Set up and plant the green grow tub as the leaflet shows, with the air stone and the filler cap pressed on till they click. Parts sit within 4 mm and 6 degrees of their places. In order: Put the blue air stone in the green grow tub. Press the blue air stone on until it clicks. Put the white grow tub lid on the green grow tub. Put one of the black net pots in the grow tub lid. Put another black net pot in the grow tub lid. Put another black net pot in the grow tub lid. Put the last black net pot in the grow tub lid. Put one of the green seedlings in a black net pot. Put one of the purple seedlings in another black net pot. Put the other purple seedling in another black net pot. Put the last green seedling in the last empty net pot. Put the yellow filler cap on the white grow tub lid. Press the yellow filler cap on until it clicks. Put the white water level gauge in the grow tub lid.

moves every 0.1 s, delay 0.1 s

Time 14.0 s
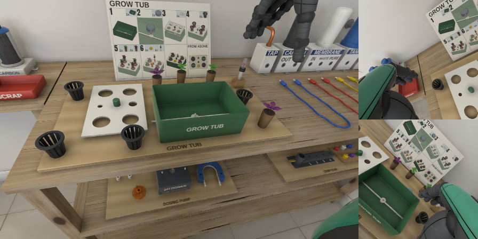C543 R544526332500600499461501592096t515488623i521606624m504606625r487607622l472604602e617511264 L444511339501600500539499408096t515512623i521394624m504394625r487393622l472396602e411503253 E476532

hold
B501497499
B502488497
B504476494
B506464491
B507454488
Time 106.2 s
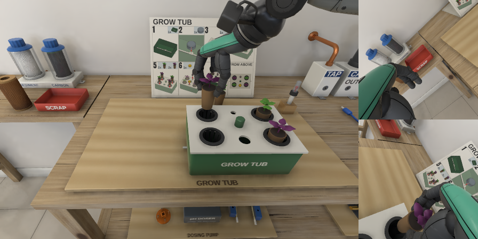C540 R519555342500600500438500579029t515523624i524568626m506568625r490542557l478541553e603511274 L396541311500600500491500400068t515495624i524412626m506412625r490460566l478461559e371534217 E494529

R500502499
hold
hold
R502504500499500502500
R504508500499500504500
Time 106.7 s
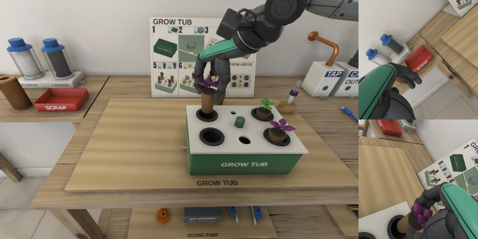C540 R519557342500600500438500579029t515524624i524568626m506568625r490542557l478541553e604512274 L396541311500600500491500400068t515495624i524412626m506412625r490460566l478461559e371534217 E494529

R504513499
R502516499
R500518500
R499518500
R499515500
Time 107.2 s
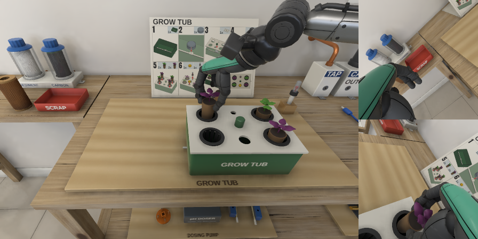C540 R520564342497600499438499579029t515524624i524568626m506568625r490542557l478541553e606515273 L396541311499600500491500400068t515495624i524412626m506412625r490460566l478461559e371534217 E494529

R500512500t500506499i499496499
R500507500t500502500i500499500m500499500
R501503500t500499500i500501500m500501500
R500501500t500499500m500502500
Rt500498500i500502500m500502500
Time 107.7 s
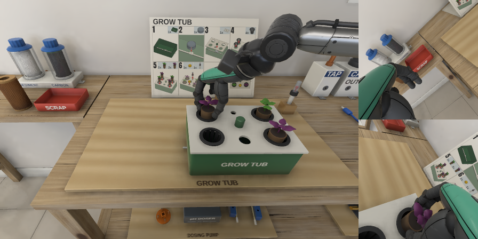C540 R520570342497600499438499579032t515522624i524569626m506569625r490542557l478541553e606516274 L396541311500600500491500400068t515495624i524412626m506412625r490460566l478461559e371534217 E494529

R500500499t500498500i500503500m500503500
Rt500495500i500507500m500506500r500499501l500500501
Rt500493500i500509500m500508500r500500502
Rt500495500r500498506l501497503
Rt500497500m500504500l501498504
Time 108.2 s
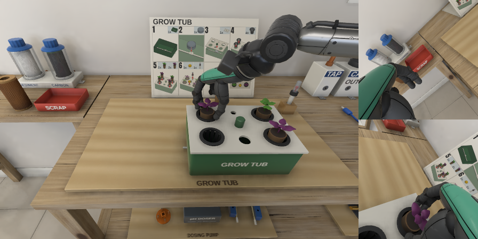C540 R520570342497600499438499579046t515516624i524577626m506577625r490542559l478541553e606517274 L396541311499600500491500400068t515495624i524412626m506412625r490460566l478461559e371534217 E494529

R500499500r500500504l500499502
R500493500r500500502l500500502
R500483500r500500502l500500502
R501473501t500499500i500501500m500501500r500500502
R501466503r500500502l500500502
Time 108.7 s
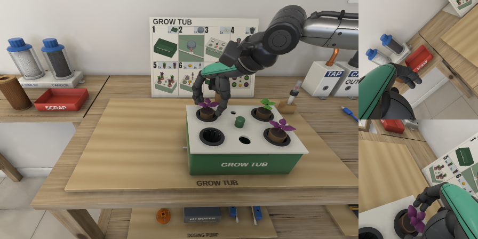C540 R520565342497600499438499579050t515514624i524579626m506579625r490540565l478539558e606515273 L396541311499600500491500400068t515495624i524412626m506412625r490460566l478461559e371534217 E494529

R505474512
R510491525500501500500
R515505538500502499500
R518512545500503499500
R520515548501503499500
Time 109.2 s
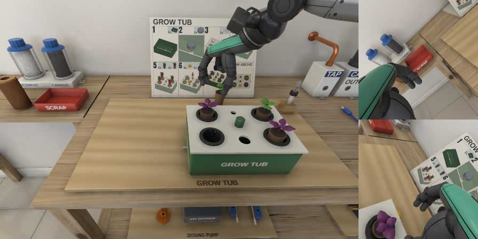C540 R524558352497600499439499579052t515514624i524580626m506580625r490540566l478539559e603513276 L396541311499600500491500400068t515495624i524412626m506412625r490460566l478461559e371534217 E494529

R520516549501503499500
R519515548501503499500
R519515547501503499500
R516513539501503499500
R512509529
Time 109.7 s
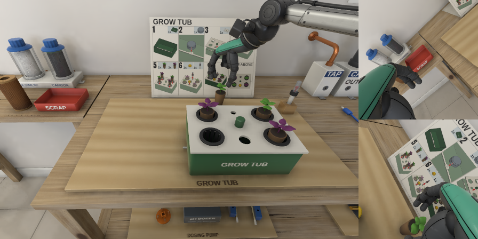C540 R536567379499600499444500583052t515514624i524580626m506580625r490540566l478539559e593518285 L396541311499600500491500400068t515495624i524412626m506412625r490460566l478461559e371534217 E494529

R507505517
hold
hold
hold
hold
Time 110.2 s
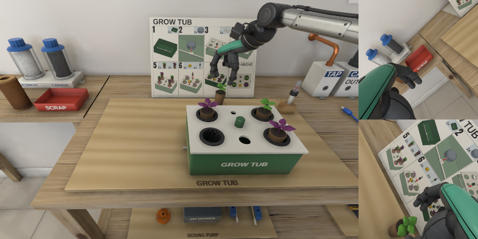C540 R539569385500600500444500583052t515514624i524580626m506580625r490540566l478539559e587520289 L396541311499600500491500400068t515495624i524412626m506412625r490460566l478461559e371534217 E494529

R502509500
R504518499500501500500
R503525498
R501526499t500503500i500497500m500497500
R500523500t500505500i500494500m500495500
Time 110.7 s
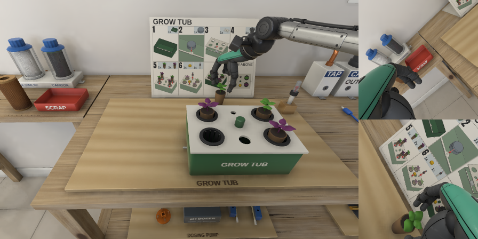C540 R540575385500600500445500584052t515514624i524580626m506580625r490540566l478539559e589523289 L396541311500600500491500400068t515495624i524412626m506412625r490460566l478461559e371534217 E494529

R500517500t500505500m500495500
R500508500t500505500i500494500m500495500
Rt500504500i500493500m500495500
Rt500504500i500493500m500495500
Rt500504500i500493500m500495500
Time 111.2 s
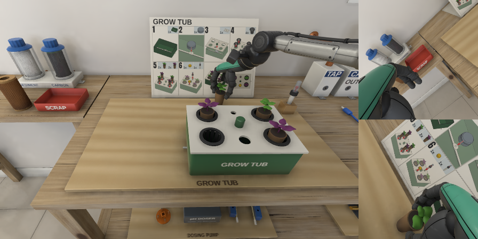C540 R540583385500600500445500584036t515521625i524570626m506572625r490540566l478539559e589525290 L396541311500600500491500400068t515495624i524412626m506412625r490460566l478461559e371534217 E494529

R500500500t500505500m500495500
Rt500499500i499498499m500495500
Rt500499500i499499499m500498500
Rt501507499i499494499r500500499
Rt501512498i500493499m500499499r500500497l501500497
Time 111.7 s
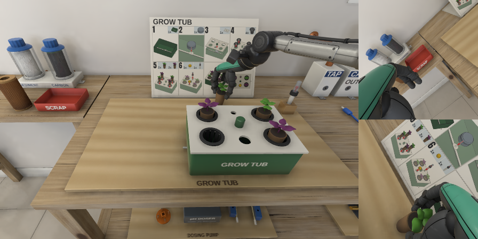C540 R540583385500600500445500584032t515520625i524567626m506567625r490540566l478539559e589525290 L396541311500600500491500400068t515495624i524412626m506412625r490460566l478461559e371534217 E494529

hold
R500498499m500497499r500500497
R500490499t501509498r500500497l501501498
R500480499l501501498
R499468497r500500497l500500498
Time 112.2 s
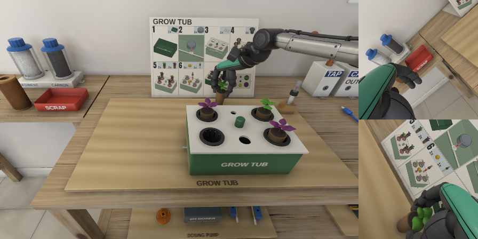C540 R540580385500600500445500584030t515522624i525567626m506567625r490540562l479540556e589525289 L396541311499600500491500400068t515495624i524412626m506412625r490460566l478461559e371534217 E494529

R498458493500499499500r500500497l500500498
R496452486
R494452480500499500500
R492457472500498500500r500501499l500501499
R490464465
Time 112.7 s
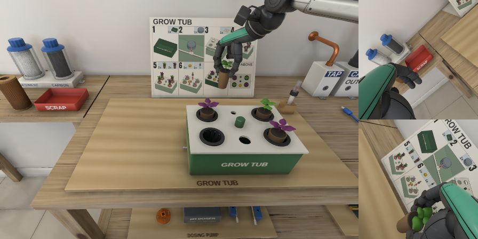C540 R538558378500600500444500583030t515522624i525567626m506567625r490540559l479540553e591515286 L396541311500600500491500400068t515495624i524412626m506412625r490460566l478461559e371534217 E494529

R489472458499498500500
R487479453r500501499
R486485450499498500500
R485489449500498500500
R485493448499498500500
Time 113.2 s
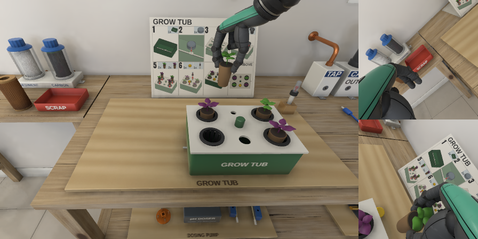C540 R530545355500600501441500581030t515522624i525567626m506567625r490542558l478541553e601508274 L396541311500600500491500400068t515495624i524412626m506412625r490460566l478461559e371534217 E494529

R486496448499498500500
R486502449
R486508452499498500500
R488518459
R491525469
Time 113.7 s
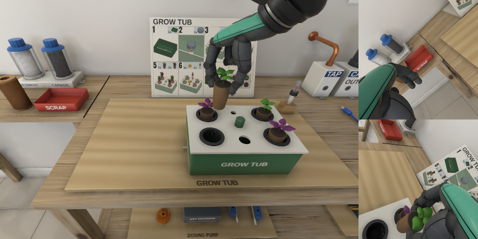C540 R523545330500600501439499579030t515522624i525567626m506567625r490542558l478541552e609506264 L396541311500600500491500400068t515495624i524412626m506412625r490460566l478461559e371534217 E494529

R494526482499499501500e506510499
R497522492e504510502
R499512497
R500504499
hold
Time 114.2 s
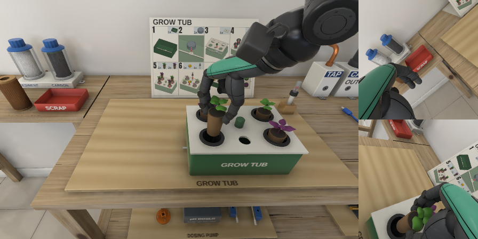C540 R520556321500600500438500579030t515522624i525567626m506567625r490542558l478541552e611510263 L396541311499600500491500400068t515495624i524412626m506412625r490460566l478461559e371534217 E494529

hold
R500504501499500501500
R500509501498500502500
R501513501
R501516500
R500518499
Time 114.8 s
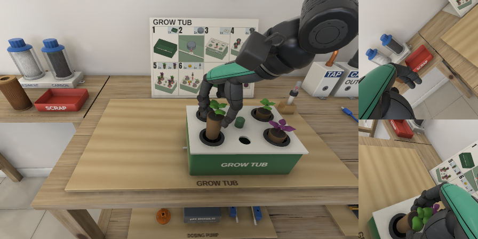C540 R520560322498600498438500579030t515522624i525567626m506567625r490542558l478541552e612511263 L396541311499600500491500400068t515495624i524412626m506412625r490460566l478461559e371534217 E494529

R500518500
R500516500
R500512500t501506499i499495499m500498499
R500507500t500502500i500498500m500499500
R500504500t500499500i500501500m500501500
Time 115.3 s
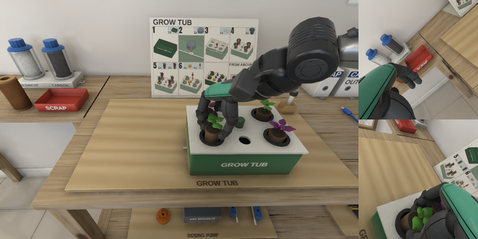C540 R520568322498600498438500579030t515522624i525567626m506567625r490542558l478541552e612513264 L396541311500600500491500400068t515495624i524412626m506412625r490460566l478461559e371534217 E494529

Rt500499500i500501500m500502500
Rt500499500i500502500m500502500
Rt500498500i500503500m500503500
Rt500495500i500507500m500506500r500500501l500500501
Rt500492500i499511499m500510500r500498503l500499504
